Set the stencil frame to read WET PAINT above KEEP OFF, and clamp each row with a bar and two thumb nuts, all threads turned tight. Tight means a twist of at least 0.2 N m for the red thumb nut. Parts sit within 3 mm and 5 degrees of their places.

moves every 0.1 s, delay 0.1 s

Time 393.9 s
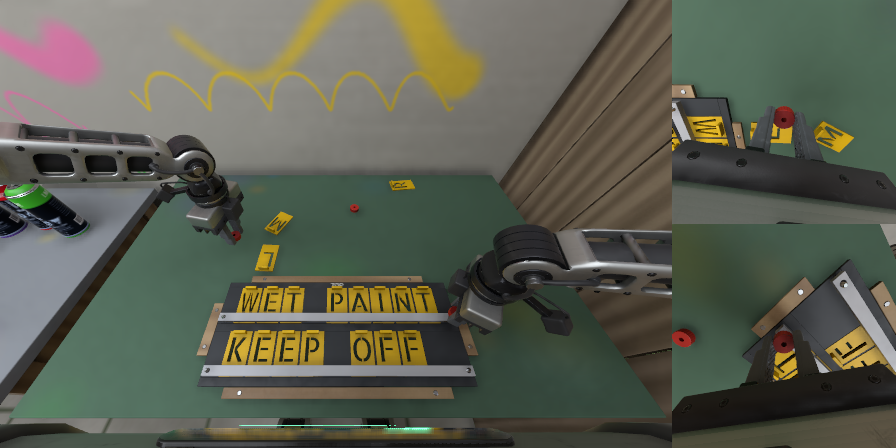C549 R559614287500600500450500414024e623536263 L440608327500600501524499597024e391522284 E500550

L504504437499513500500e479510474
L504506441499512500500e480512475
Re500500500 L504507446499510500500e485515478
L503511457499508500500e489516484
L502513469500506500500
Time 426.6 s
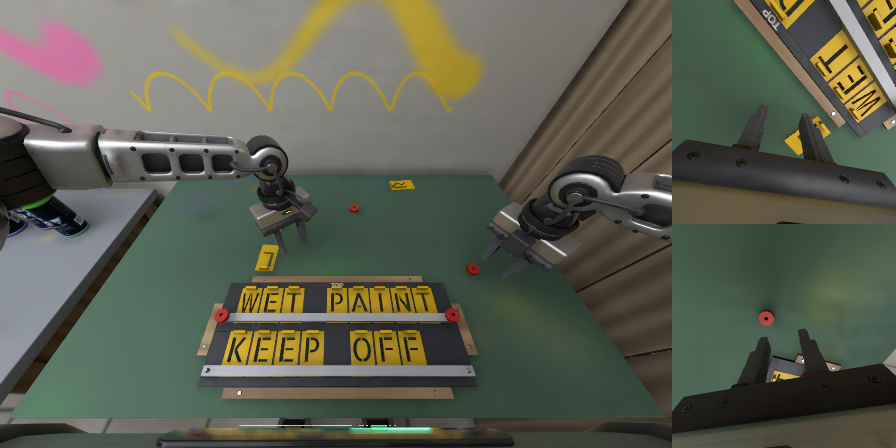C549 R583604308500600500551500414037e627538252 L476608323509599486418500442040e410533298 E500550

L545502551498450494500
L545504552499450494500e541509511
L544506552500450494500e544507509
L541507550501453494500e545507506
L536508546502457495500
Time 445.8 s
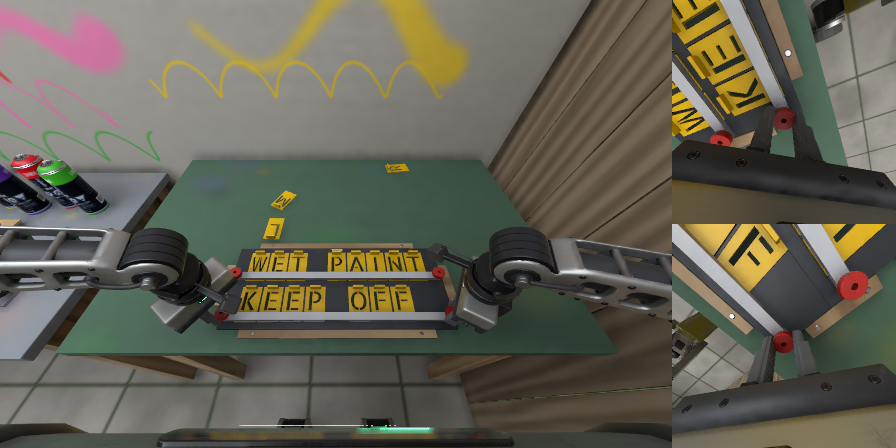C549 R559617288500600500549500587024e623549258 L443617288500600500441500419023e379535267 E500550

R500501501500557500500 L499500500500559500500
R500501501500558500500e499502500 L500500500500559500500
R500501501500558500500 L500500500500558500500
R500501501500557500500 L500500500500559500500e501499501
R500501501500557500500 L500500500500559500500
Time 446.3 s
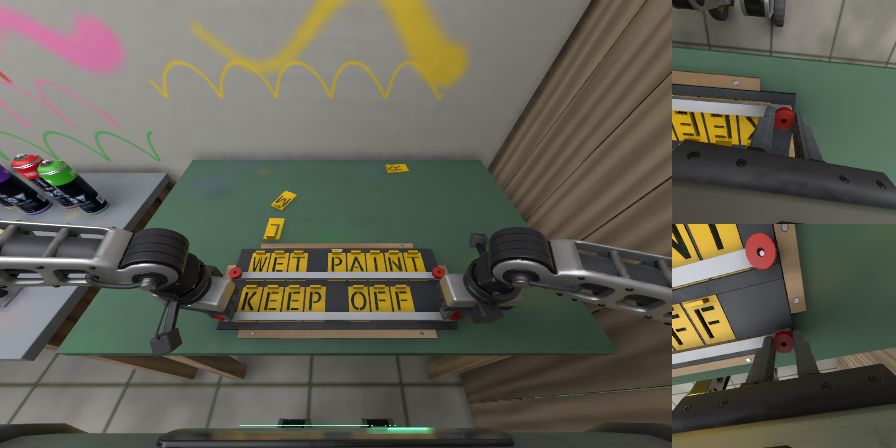C549 R559617288500600500600500501024e623551257 L443617288500600500401500514023e380532269 E500550

R500501501500557500500 L500500500500555500500
R500501501500557500500 L500500500500535500500
R500501500500557500500 L500500500500513500500
R500501500500558500500
R500501500500554500500
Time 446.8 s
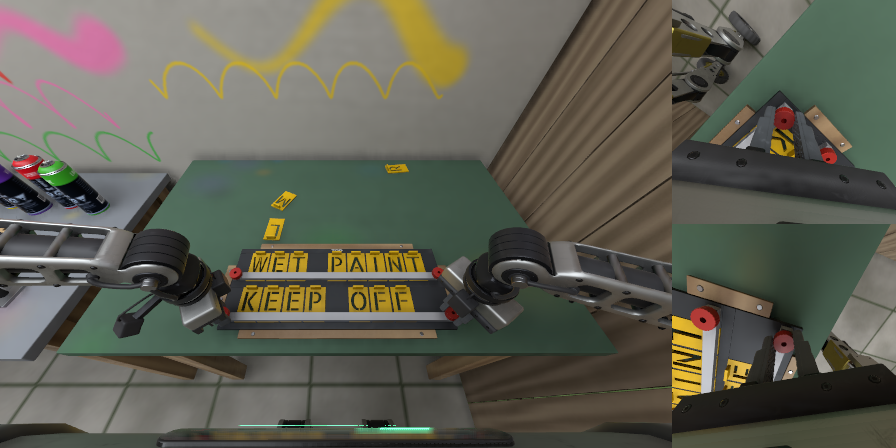C549 R559617288500600500543500410024e622553255 L442617288500600500445500583023e380531270 E500550

R500501500500534500500
hold
R500501500500502500500
hold
R500501500500500500511 L500500500500500500511
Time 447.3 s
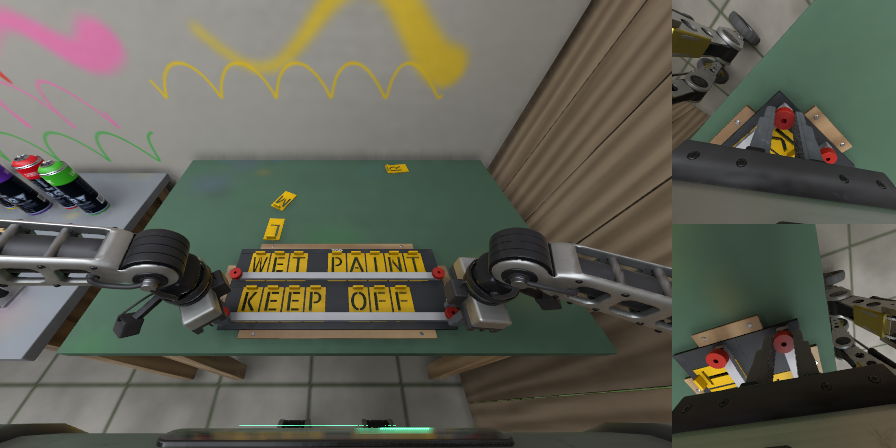C549 R559617288500600500493500400024e622555254 L442617288500600500445500583023e380531270 E500550

hold
hold
hold
R500500500500496500500 L500500500500496500500
R500500500500476500500e501495504 L500500500500476500500
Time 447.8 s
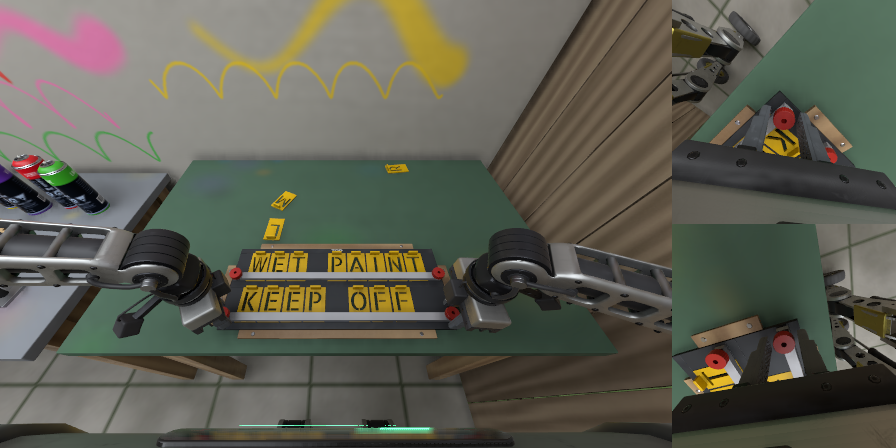C549 R559618288500600500493500400035e622555254 L442617288500600500445500583034e380531270 E500550

R500499500500454500500 L500500500500454500500
R500499501500442500500 L500500500500443500500e498504497
R500499500500440500500 L500500500500440500500
R500500500500440500500 L500500500500440500500
R500500500500440500500 L499500500500440500500
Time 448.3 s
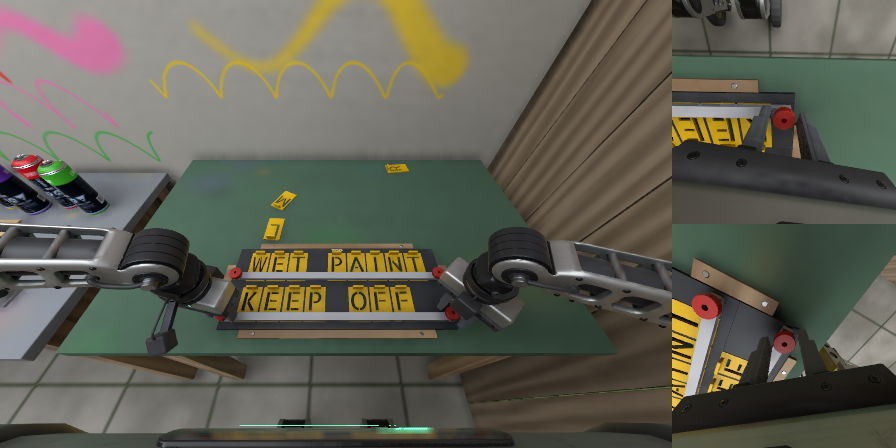C549 R559617288500600500565500424035e622552256 L443617288500600500402500521034e379533268 E500550

R500500500500440500500 L500500500500440500500
R500500500500441500500 L500500500500440500500e499505497
R500500500500441500500 L500500500500440500500
R500500500500440501500 L500500500500440500500
R500500500500440501500e501493503 L500501500500441500500e500503498
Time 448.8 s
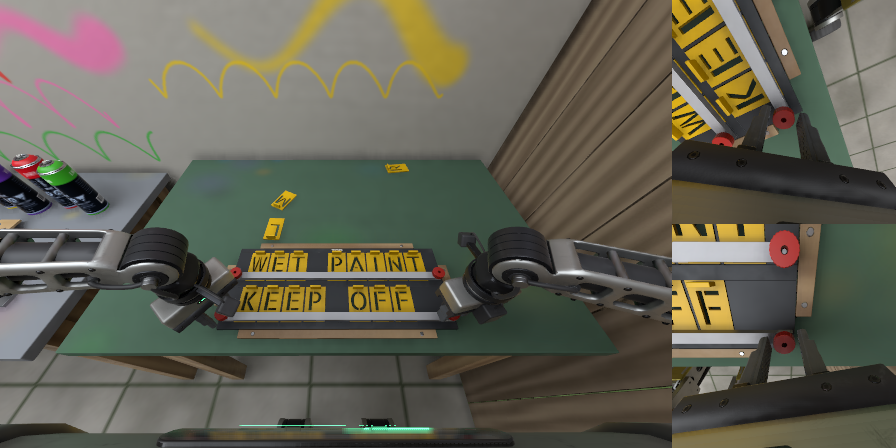C549 R559617288500600500597500523035e623551257 L442617288500600500437500422034e378536266 E500550

R500500500500440500500 L500501500500441500500
R500500500500440500500 L500500500501440500500
R500500500500440500500 L500500499500440500500
R500500500500441500500 L500500500500440500500e500502499
R500500500500440500500 L500500501500440500500
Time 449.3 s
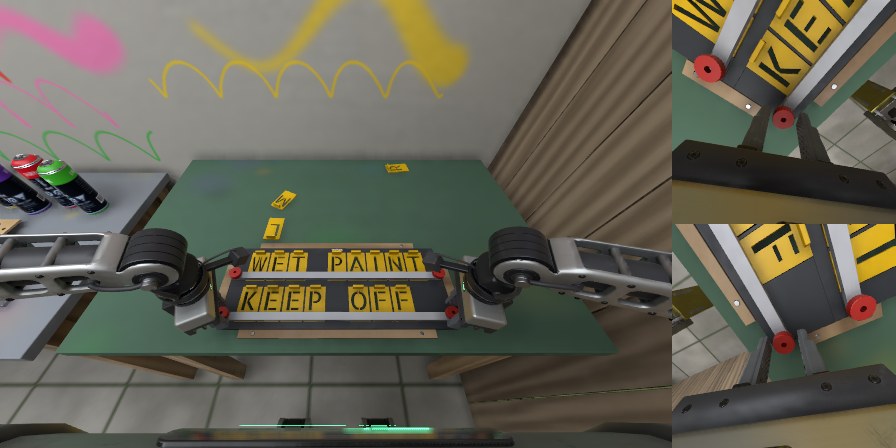C549 R559617288500600500523500597035e623548258 L442617288500600500541500409034e378539264 E500550

R500500500500440500500 L501500500500440500500
R500500500500440500500 L500500499500440500500
R500500500500440500500 L500500500500441500500
R500500500500441500500e500494504 L500500501500441500500e500502498
R500500500500441500500 L500500500500440501500
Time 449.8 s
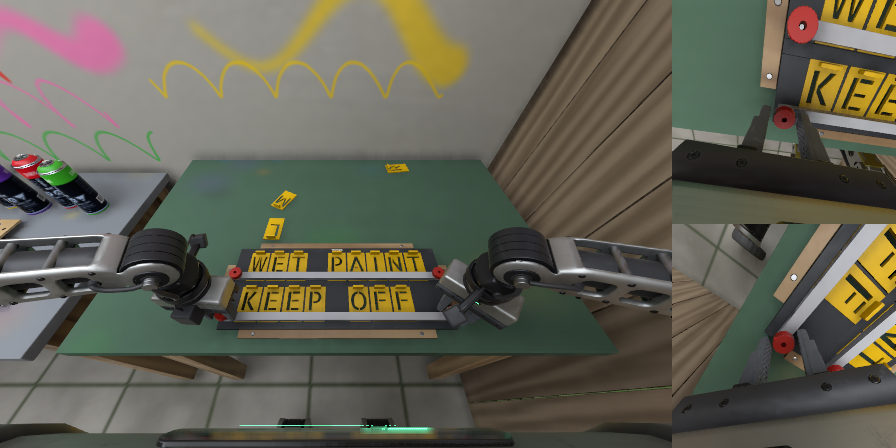C549 R559617288500600500417500556035e623547259 L443617288500600500600500505034e378541263 E500550

R500500500500440500500 L500500500500440501500
R500500500499440500500 L500500500500440500500
R500500500499444500466 L500500500500444500466
R500500500500465500500 L500500500500465500500
R500500500500487500500 L500500499500487500500
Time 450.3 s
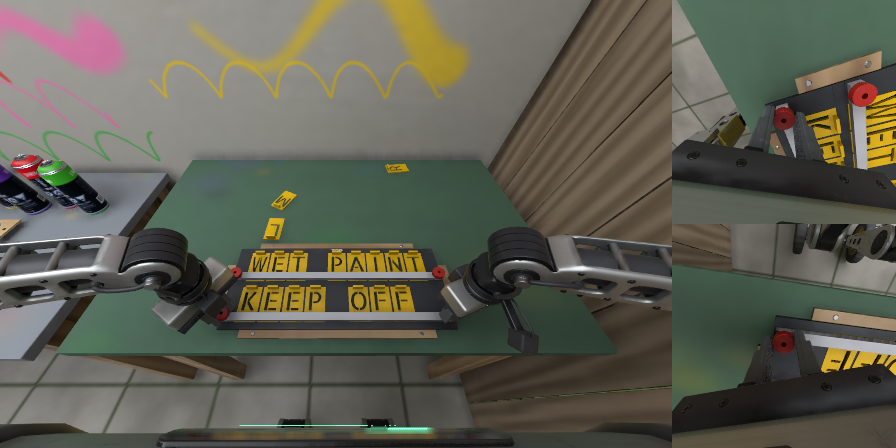C549 R559617288500600499409500458025e623544261 L442617288500600500546500589025e378544262 E500550

hold
R500500500500504500500 L500500499500504500500e500496502
R500500500500525500500 L500500499500525500500
R500500500500547500500 L500500499500548500500
R500500500500558500500 L500500499500559500500
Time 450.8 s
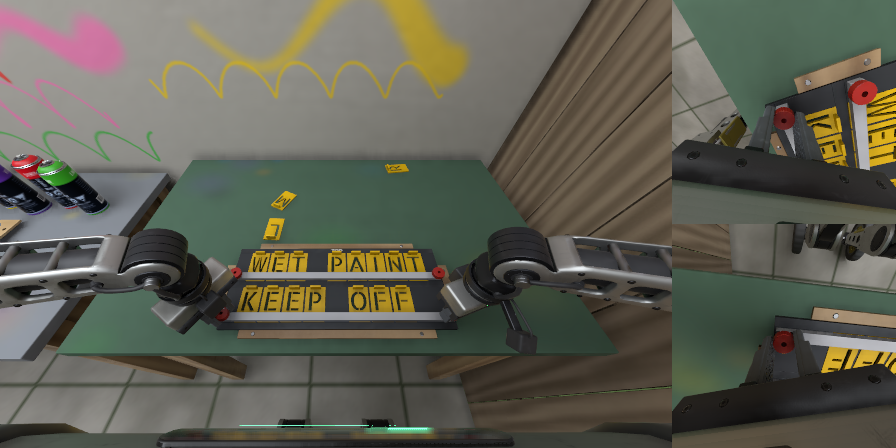C549 R559617288500600499403500476025e623545260 L442617288500600500562500578025e378543262 E500550

R500500500500561500500e500501499 L500500499500561500500
R500500500500561500500 L500500499500561500500
R500500500500561499500 L500500499500561500500e501493504
R500500500500561499500 L500500499500561500500
R500500500500561500500 L500500499500562500500
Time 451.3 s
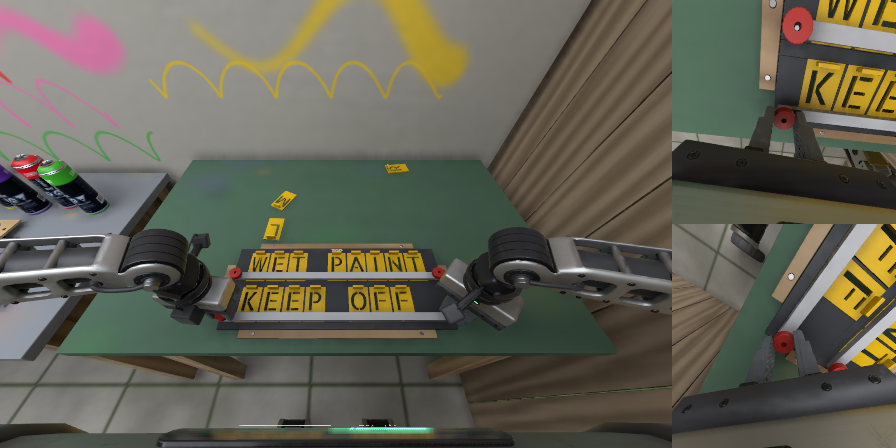C549 R559617288500600500427500569025e623546259 L442617288500600500600500490025e378541263 E500550

R500500500500561500500 L500500499500561500500
R500500500500561500500 L500500499500561500500
R500500500500561500500 L499500499500561500500e502494504
R500500500500561500500 L499500499500561501500
R500500500500561500500e499501500 L499500499500561501500
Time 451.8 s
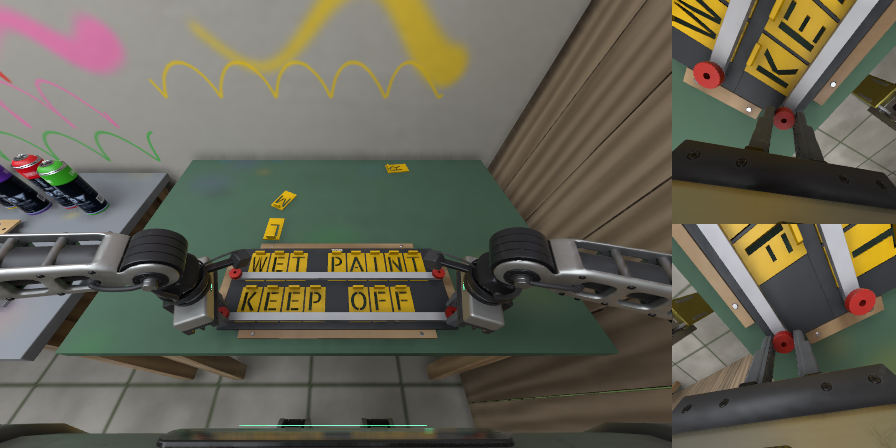C549 R559617288500600500540500591025e623548258 L443617288500600500524500403025e378538265 E500550

R500500500500561500500 L499500500500561500500
R500500500500561500500 L499500500500561500500
R500500500500561500500 L500500500500561501500
R500500500500561500500 L500500500500561501500e502493506
R500500500500561500500 L499500500500561500500
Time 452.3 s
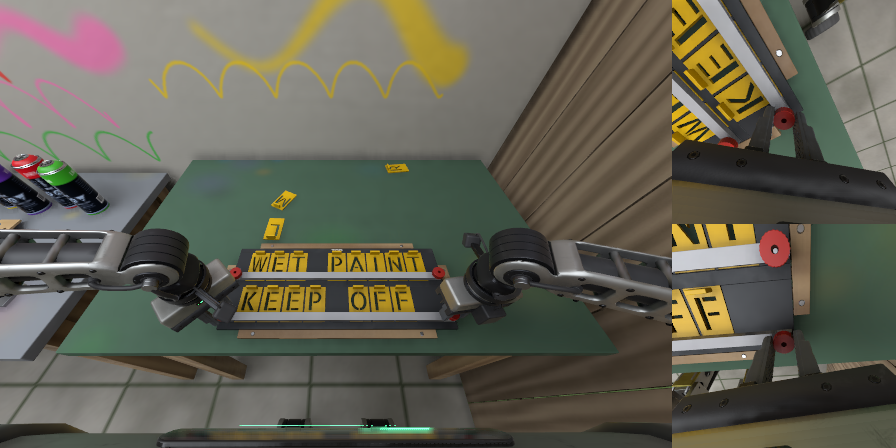C549 R559617288500600500600500504025e623550257 L443617288500600500423500436025e379537266 E500550

R500500500500561500500 L499500500500561500500
R500500500500561500500 L500500500500561500500
R500500500500561500500 L500500500500561500500e502492505
R500500500500561500500 L500500500500561500500
R500500500500561500500e499503499 L500500500500561501500
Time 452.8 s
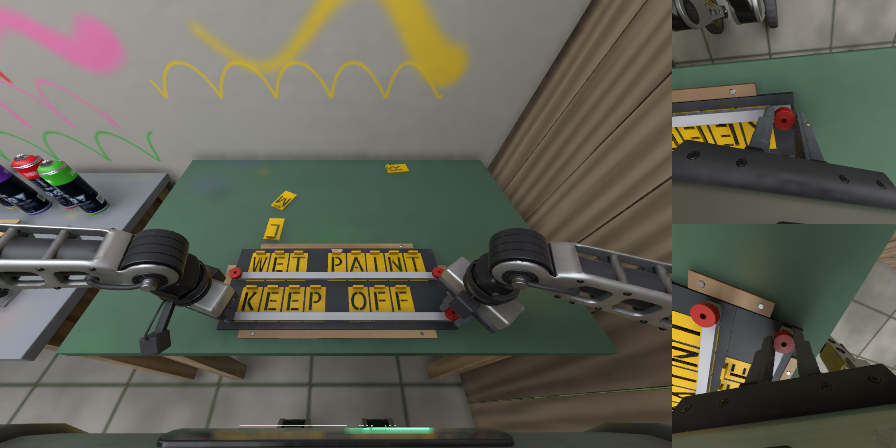C549 R559617288500600500547500412025e622553255 L443617288500600500409500541025e379533268 E500550

R500500500500557500500 L500500500500557501500
R500500500500536500500 L500500500500536500500
R500500500500514500500 L500500500500514500500
hold
hold
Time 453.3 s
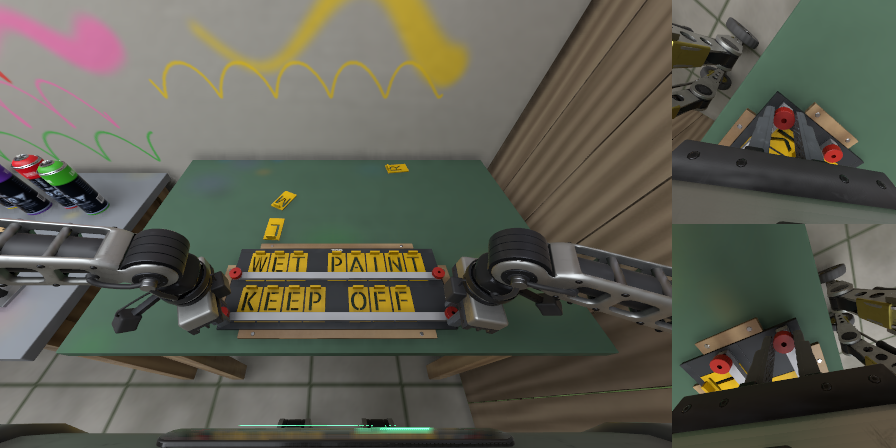C549 R559617288500600500483500402025e622555254 L442617288500600500453500588025e380531270 E500550

R500500500500499500510 L500500500500500500510
R500500500500499500509 L500500500500500500509
hold
hold
R500500500500497500500 L500500500500496500500
R500500500500477500500 L500500500500476500500
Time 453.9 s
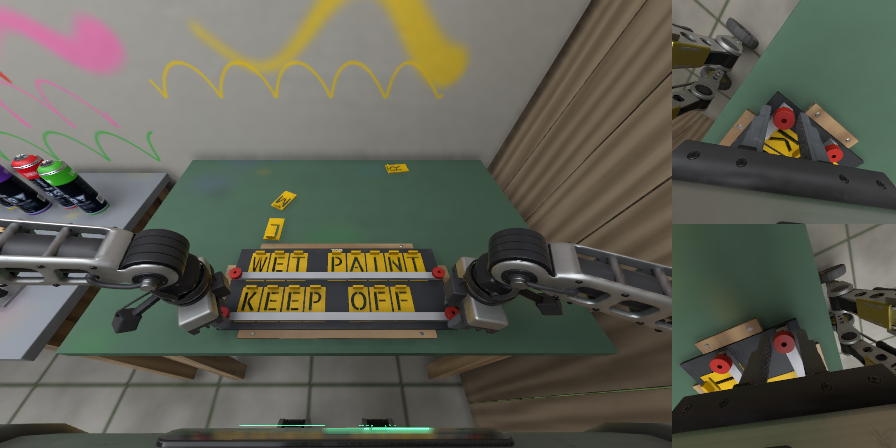C549 R559617288500600500483500401034e622555254 L442617288500600500454500589034e380531270 E500550

R500500500500456500500 L500500500500454500500e499503498
R500500500499446500500 L500500500500443500500
R500500501500444500500 L500500500500441500500
R500500500500444500500 L500500500500441500500
R500500500500444500500 L500500500500441500500
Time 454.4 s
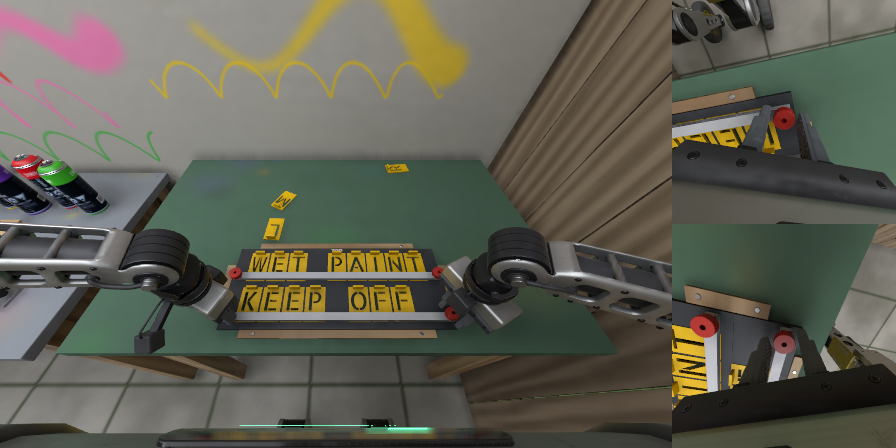C549 R559617288500600500554500416034e622553255 L443617288500600500405500531034e379533268 E500550

R500500500500443500500 L500500500500441500500e499503498
R500500500500443500500 L500500500500441500500
R500500500500444500500e501493504 L500500500500442500500
R500500500500444500500 L500500499500442500500
R500500500500444500500 L500500500500441500500
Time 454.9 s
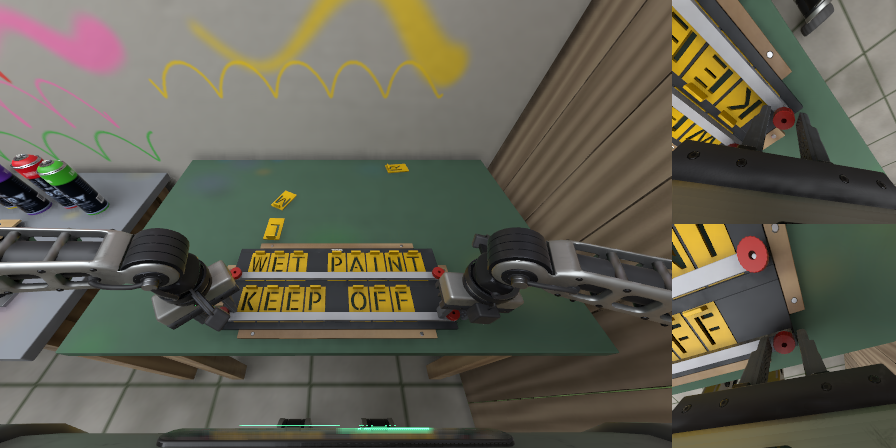C549 R559617288500600500600500503034e623551257 L442617288500600500428500431034e379536267 E500550

R500500499499444500500 L500500500500441500500
R500500500499444500500 L499500500500441500500e500502498
R500500500500443501500 L500500500501441500500
R500500500500443501500 L500500500501441500500
R500500500500444500500 L500500500500441500500
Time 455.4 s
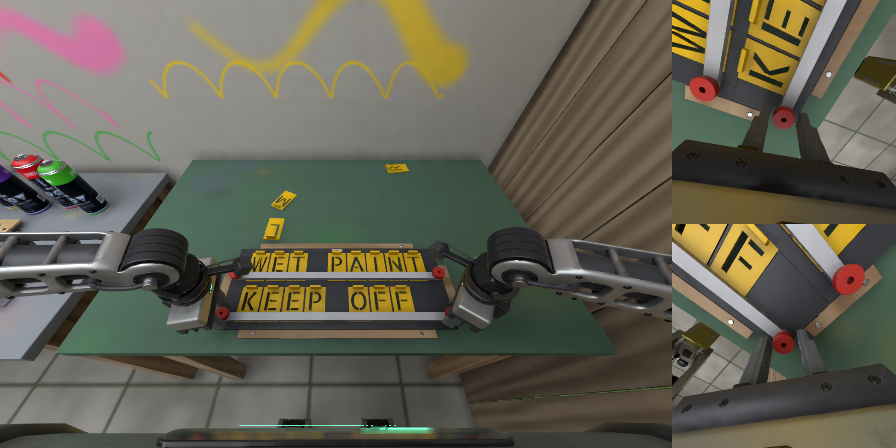C549 R559617288500600500548500588034e623549258 L442617288500600500527500404034e378538265 E500550

R500500501500444500500 L500500500500441500500
R500500500500444500500 L500500500500441500500
R500500500500444500500e500494504 L500500500500442500500e500502499
R500500500500443500500 L500500500500442500500
R500500501500443500500 L500500500500441500500
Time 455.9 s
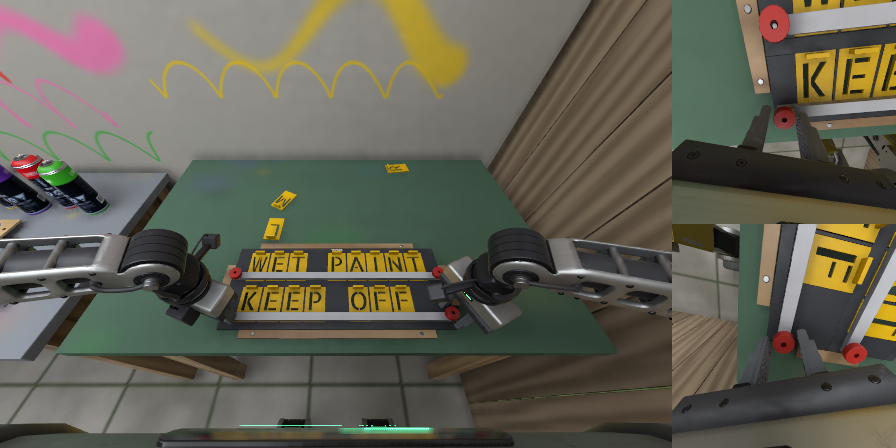C549 R559617288500600500450500586034e623547259 L442617288500600500598500479034e378541264 E500550

R500500500500444500500 L500501500500441500500
R500499500500444500500 L500500500500441500500
R500500500500444500500 L500500500500441500500e500502499
R500500499499444500500 L500500500500441500500
R500500500500447500466 L501500500500445500466
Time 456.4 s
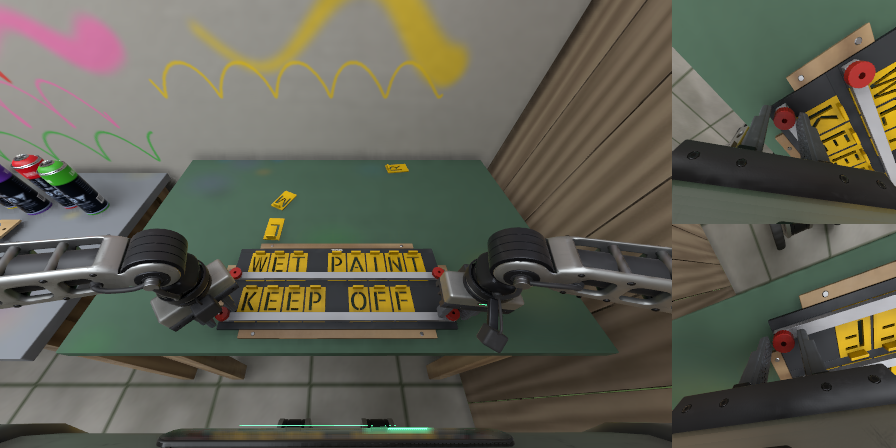C549 R559617289500600500401500511034e623545260 L442617288500600500573500569034e378543262 E500550

R500500500500466500500 L500500499500465500500
L500500499500487500500
hold
R500500500500504500500 L500500500500504500500
R500500500500525500500 L500500500500524500500
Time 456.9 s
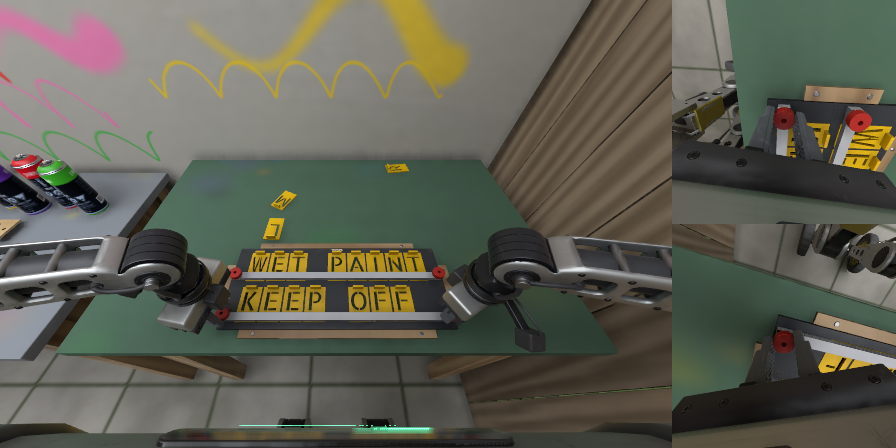C549 R559617288500600500412500452025e623544260 L442617288500600500517500599025e378544261 E500550

R500500500500548500500e500500500 L500500500500546500500e500495503
R500500500500559500500 L500500499500557500500
R500500500500560500500 L500500499500559500500
R500500500500561500500 L500500499500559500500
R500500500500561500500 L500500499500559500500e502495504
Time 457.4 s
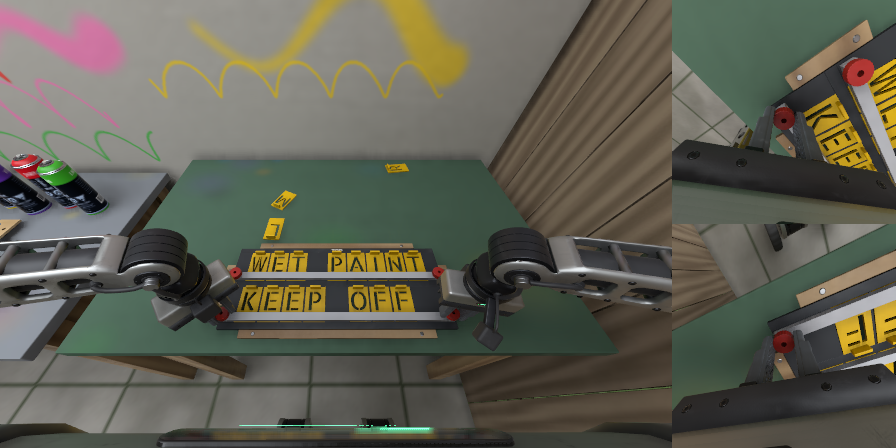C549 R559617288500600500404500529025e623545260 L442617288500600500581500559025e378543262 E500550

R500500500500561500500 L500500499500559500500
R500500500500561500500 L500500499500559500500
R500500500500561500500 L500500499500559500500
R500500500500561500500 L500500499500559500500e501494504
R500500500500561500500 L500500499500559500500
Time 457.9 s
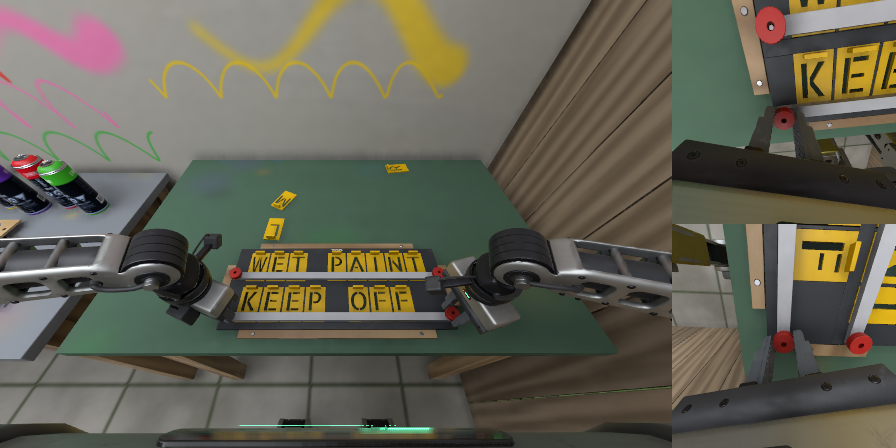C549 R559617288500600500484500599025e623548258 L443617288500600500590500456025e378541264 E500550

R500500500500561500500e499502500 L500500499500559500500
R500500500500561500500 L499500499500559500500
R500500501500561500500 L499500499500559500500
R500500501500561500500 L499500500500559500500e502494504
R500500501500561500500 L499500500500559500500
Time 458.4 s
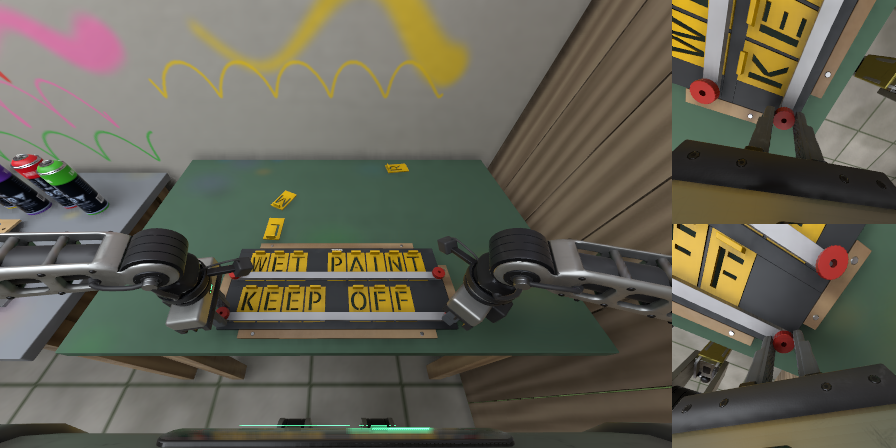C549 R559617288500600500582500557025e623549257 L442617288500600500503500400025e378538265 E500550

R500500501500561500500 L499500500500559500500
R500500501500561500500 L499500500500559500500
R500500501500561500500 L500500500500559500500e500494503
R500500501500561500500 L500500500500559500500
R500500501500561500500e500502499 L500500500500559500500
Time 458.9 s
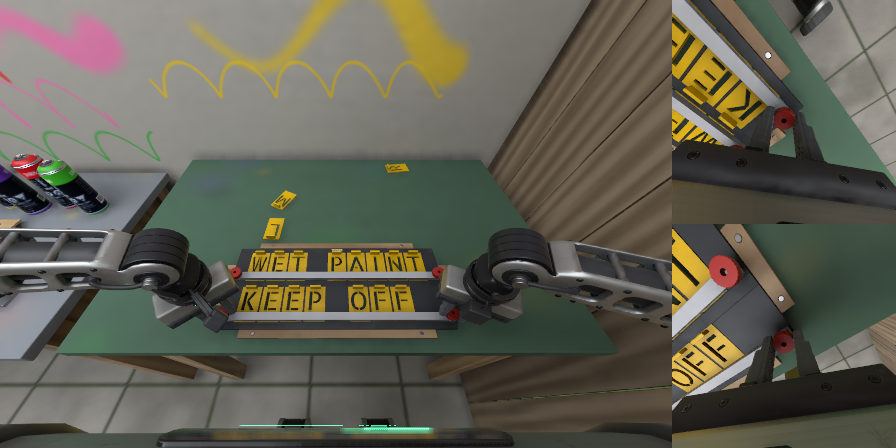C549 R559617288500600500587500451025e623552256 L442617288500600499413500450025e379536267 E500550

R500500501500561500500 L500500500500559500500e501493504
R500500501500561500500 L500500500500559500500
R500500500500557500500 L500500500500559500500
R500500500500536500500 L500500500500558500500e502494504
R500500500500514500500 L500500500500555500500
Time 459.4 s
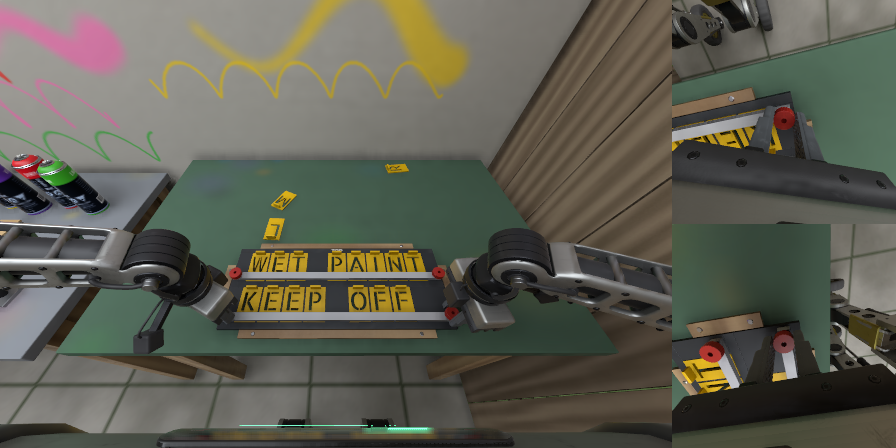C549 R559617288500600500497500400025e622554255 L442617288500600500415500553025e380533269 E500550

L500500500500535500500
L500500500500513500500
hold
hold
R500500500500500500510 L500500500500500500510
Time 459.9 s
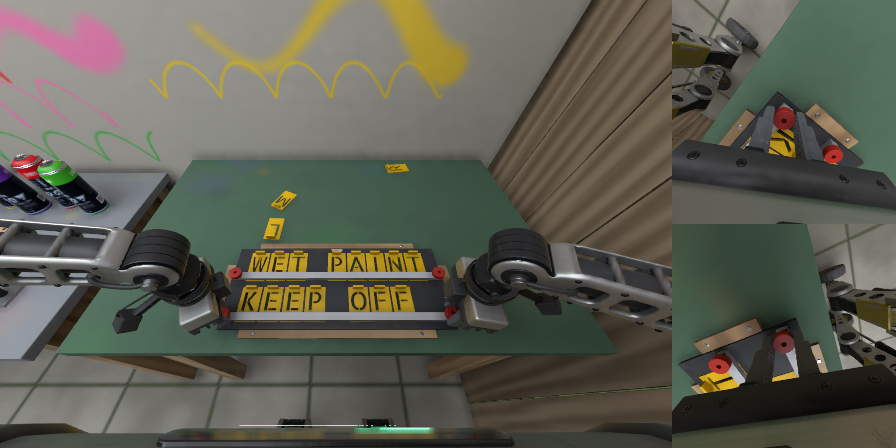C549 R559617288500600500484500401025e622555254 L442617288500600500453500588025e380531270 E500550

R500500500500500500509 L500500500500500500509
hold
hold
R500500500500495500500 L500500500500496500500
R500500500500475500500 L500500500500476500500
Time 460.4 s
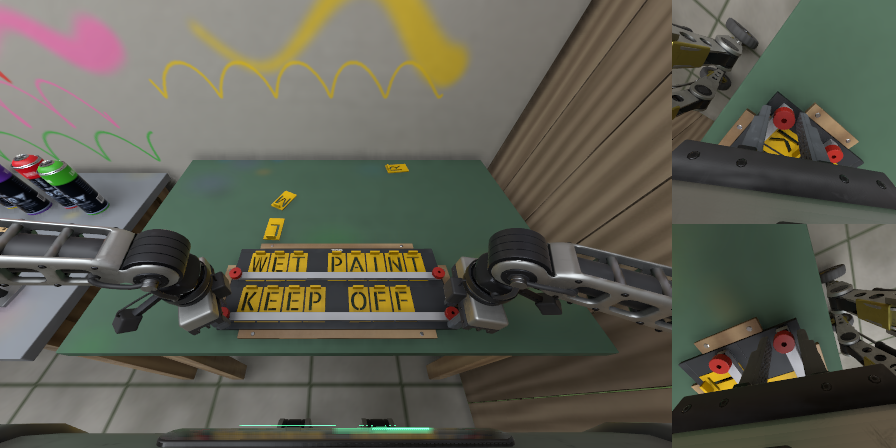C549 R559617288500600500484500401034e622555255 L442617288500600500453500588034e380531270 E500550

R500500500500453500500 L500500500500454500500e499503498
R500500500500442500500 L500500500500444500500
R500500500500439500500 L500500500500442500500
R500500500500439500500 L500500500500441500500
R500500500500439500500 L499500500500441500500
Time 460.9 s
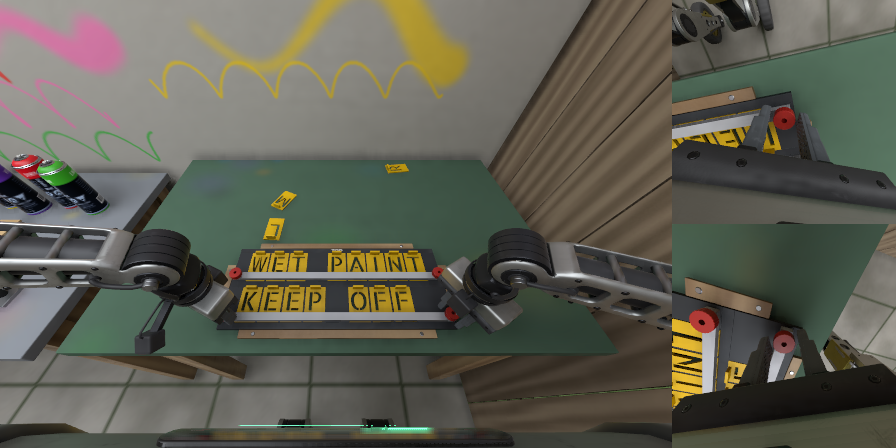C549 R559618288500600500560500420034e622553255 L443618288500600500405500531034e379533269 E500550

R500500500500439500500 L500500500501441500500e498503497
R500500500500439500500e501493504 L500500500501441500500
R500500500500439500500 L501500500500441500500
R500500500500439500500 L500500500500441500500
R500500500500439500500 L500500500500442500500
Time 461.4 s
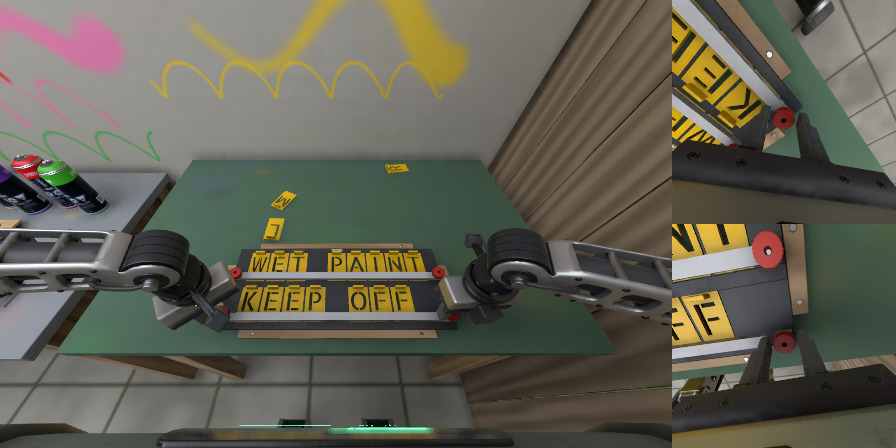C549 R559618288500600500600500508034e623550257 L442617288500600500421500439034e379536267 E500550

R500499500500440500500 L500500500500442500500
R500500500499440500500 L500500500500441500500e498503497
R500500500500439500500 L500500500501441500500
R500500500500439501500 L500500500501441500500
R500500500500439501500e501492503 L500500500500441500500
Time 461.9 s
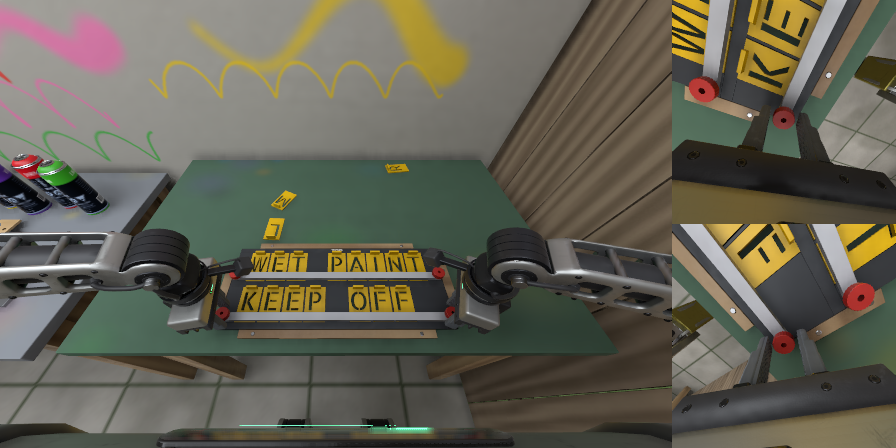C549 R559617288500600500526500596034e623549258 L442617288500600500527500404034e378539265 E500550

R500500500500439500500 L500500500500441500500
R500500501500439500500 L500500500500442500500e499502498
R500500500500439500500 L500500500500442500500
R500500500500439500500 L500500500500441500500
R500500500500439500500 L500501500500441500500
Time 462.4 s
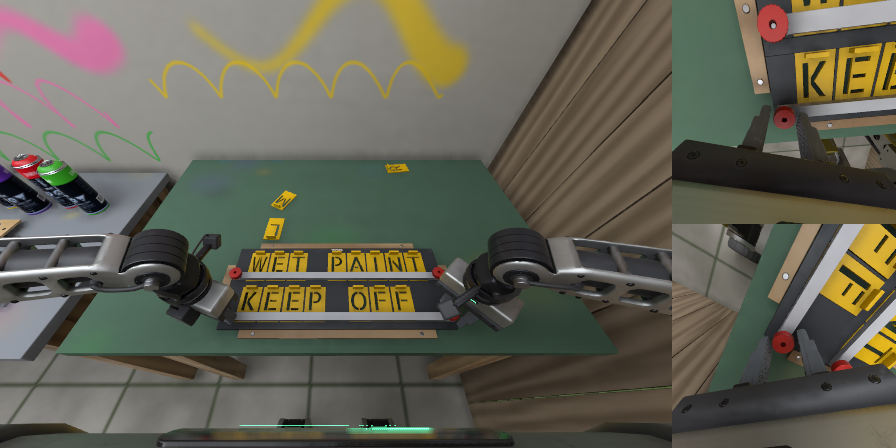C549 R559617288500600500425500566034e623546260 L442617288500600500598500478034e378541264 E500550

R500500500500439500500 L500500500501441500500e500503498
R500500500500439500500 L500500500500441500500
R500500500500444500500 L500500500500441500500
R500500500500464500500 L500500500500441500500
R500500500500486500466 L500500500500446500466
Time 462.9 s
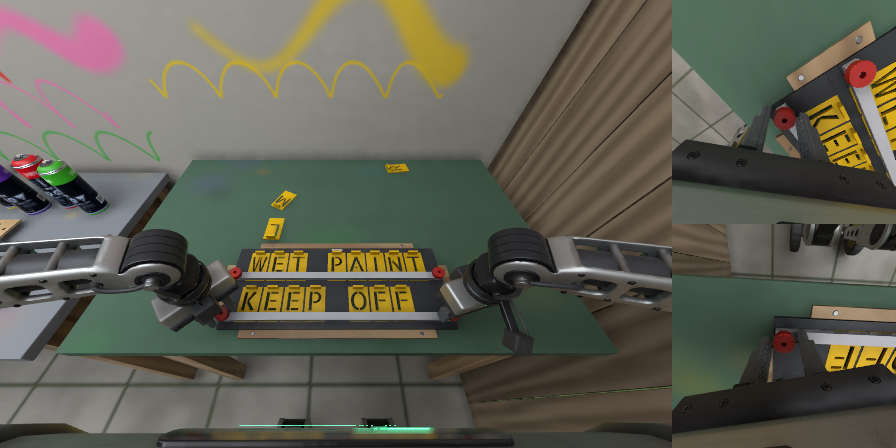C549 R559617288500600500407500463034e623544261 L442617288500600500565500576034e378543262 E500550

L500500500500466500500e500500500
L500500500500487500500
hold
R500500500500505500500 L500500500500504500500
R500500500500525500500 L500500500500524500500
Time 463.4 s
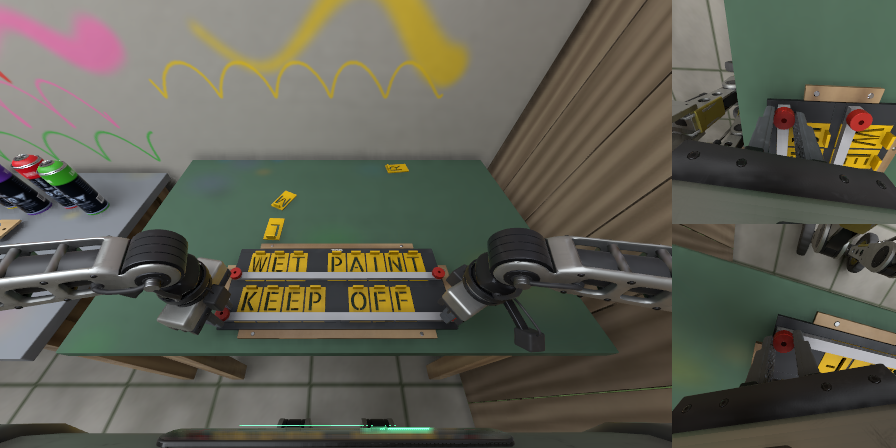C549 R559617289500600500412500452024e623544261 L443617288500600500518500598025e378544262 E500550

R500500500500547500500 L500500500500546500500
R500500500500558500500e500500500 L500500500500557501500
R500500499500561500500 L500500500500558501500
R500500499500561500500 L500500500500559500500
R500500500499561500500 L500500500500559500500e501494504
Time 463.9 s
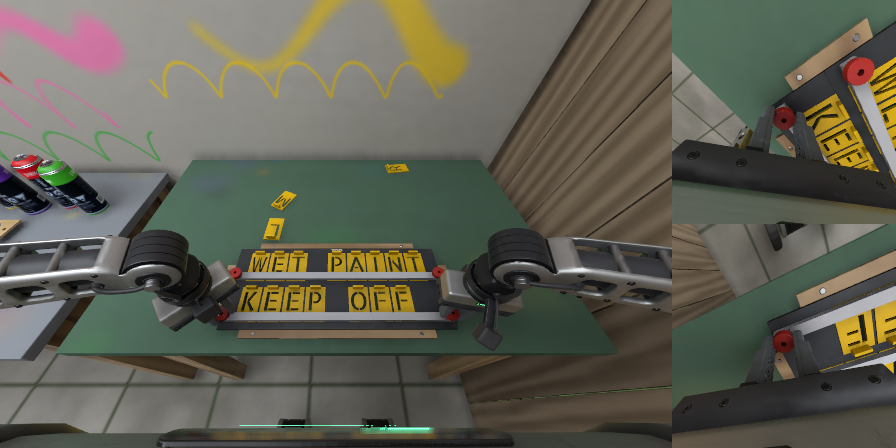C549 R559617289500600500404500529024e623545260 L442618288500600500581500558025e378543262 E500550

R499500500499561500500 L500500500500559500500
R499500500500561500500 L500500500500559500500
R499500500500561500500 L500500500500559500500
R499500500500561500500 L500500500500559501500e501494505
R499500500500561500500 L500500500500559501500
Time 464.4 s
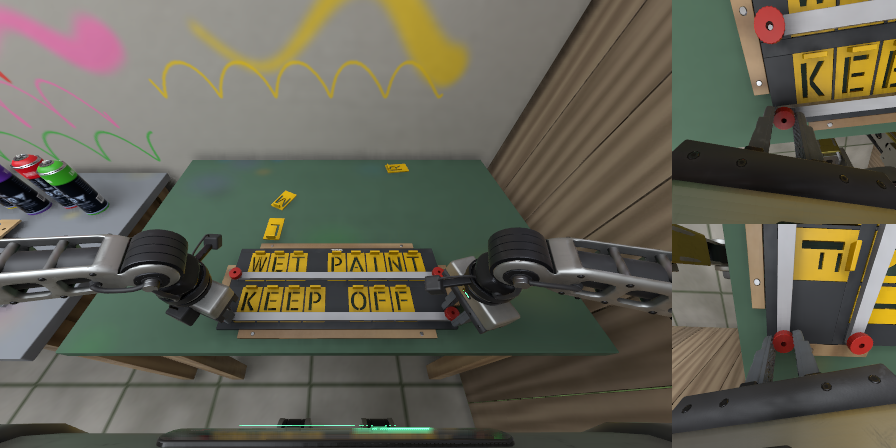C549 R559617288500600500474500596024e623547259 L442617288500600500594500465025e378541264 E500550

R499500500500561500500 L500500500500559500500
R500500501500561500500 L500500500500559500500
R500500501500561500500 L500500500500559500500
R500500501500561499500e499502500 L500500500500559500500e500494505
R500500501500561499500 L500500500500559500500
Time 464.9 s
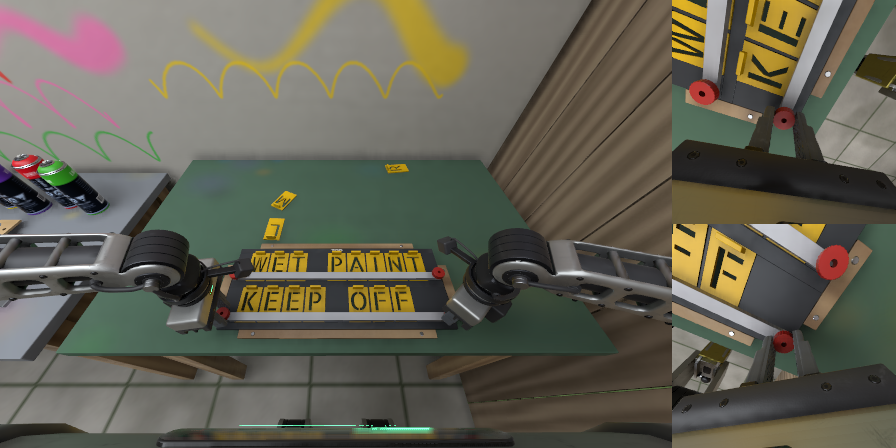C549 R559618288500600500582500557024e623550257 L443618288500600500503500400025e378539265 E500550

R500500501500561500500 L500500500500559500500
R500500501500561500500 L500500500500559500500
R500500501500561500500 L500500500500559500500e501493504
R500500501500561500500 L500500500500559500500
R500500501500561499500 L500500500500559500500
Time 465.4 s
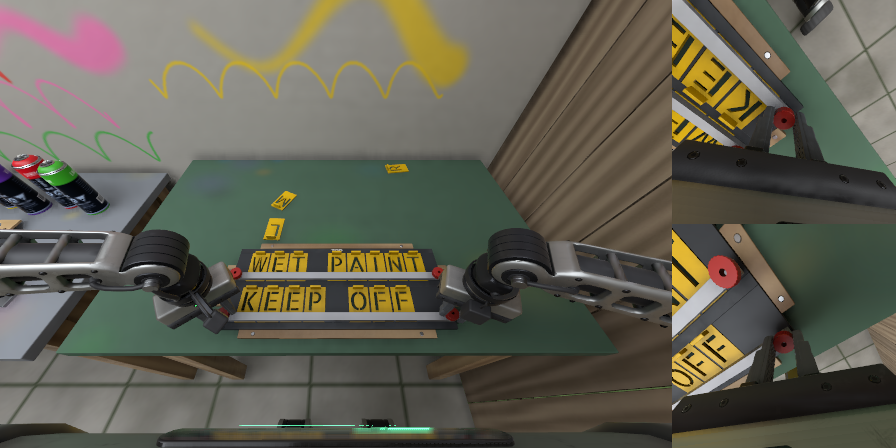C549 R559618288500600500587500451024e623552256 L443618288500600500413500451025e379536267 E500550

R500500501500561499500 L500500500500558500500
R500500500500561499500e499503499 L500500500500558500500e501493506
R500500500500557500500 L500500500500559500500
R500500500500536500500 L500500500500559500500
R500500500500514500500 L500500500500555500500
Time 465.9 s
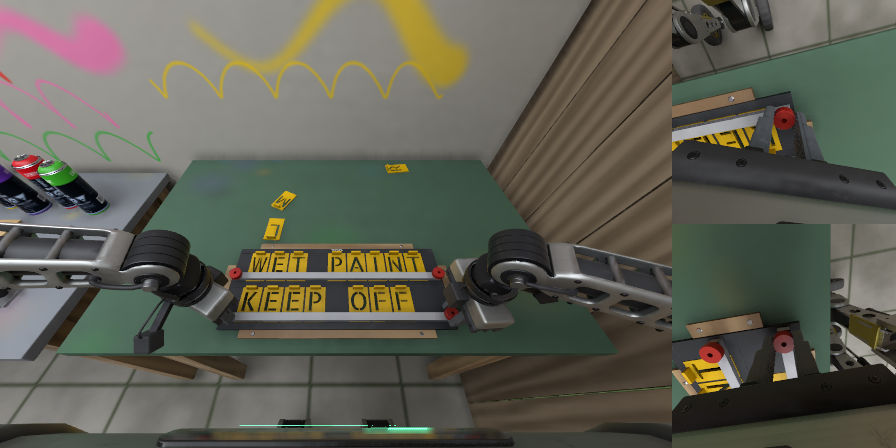C549 R559618288500600500496500400024e622554255 L442618288500600500415500553025e380533269 E500550

L500500500500535500500
L500500500500514500500
hold
hold
R500500500500499500511 L500500500500499500510
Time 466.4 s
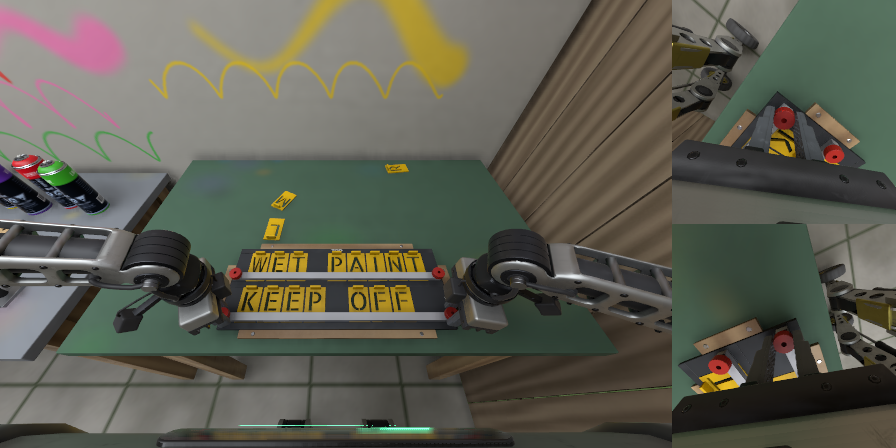C549 R559618288500600500484500401024e622555254 L443618288500600500454500589025e380531270 E500550

L500500500500499500509
hold
hold
R500500500500497500500 L500500500500496500500e500498501
R500500500500477500500 L500500500500476500500
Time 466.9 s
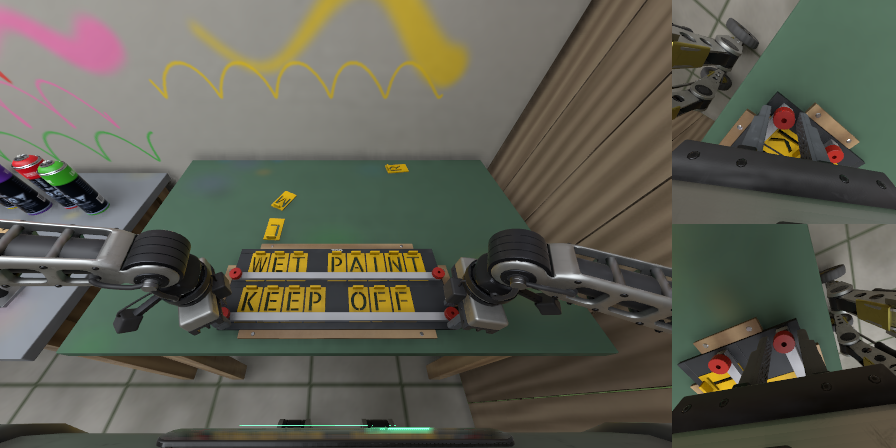C549 R559618288500600500485500401035e622555254 L442618288500600500453500588034e380531270 E500550

R500500500500456500500 L500500500500455500500
R500500500500445500500 L499500500500444500500
R500500500500443500500 L499500500500441500500e498504496
R500500500500442500500 L500500500500441500500
R500500501500442500500 L501500500500441500500
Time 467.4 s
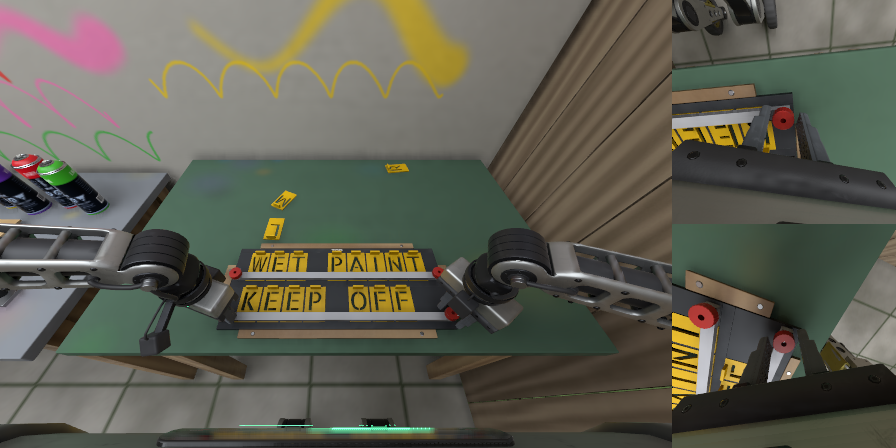C549 R559618288500600500564500423035e622553255 L442618288500600500402500521034e379533268 E500550

R501500500500443500500 L500501499500441500500
R500500500500443500500e501494504 L500500500500441500500
R500500500500443500500 L500500500500441500500e499503498
R500500500500443500500 L500500500500441500500
R500500500500443501500 L500500500500441500500
